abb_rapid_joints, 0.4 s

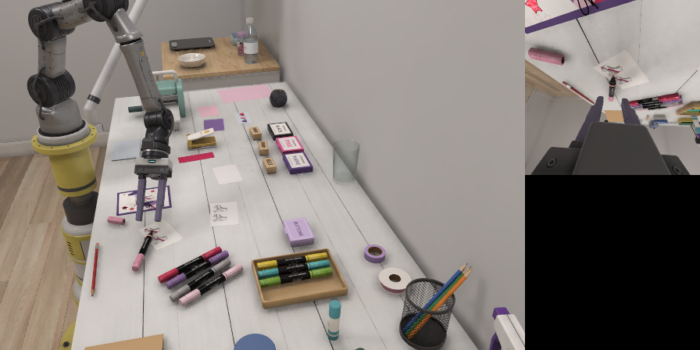R joints -10 19 45 102 -95 43 -19, 414 -95 59, 34 -63 -69, 88 48 0, 33. Camera 1153 -694 702, -49 71 -51, 83 55 -3
MoveAbsJ [-9.5,19.3,44.6,102.3,-95.2,43.1,-19.3], vmax, fine, tool0;
g_MoveTo 33.4;

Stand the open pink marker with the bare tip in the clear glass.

MoveAbsJ [-8.1,22.6,47.7,98.7,-99.6,43.2,-15.2], vmax, fine, tool0;
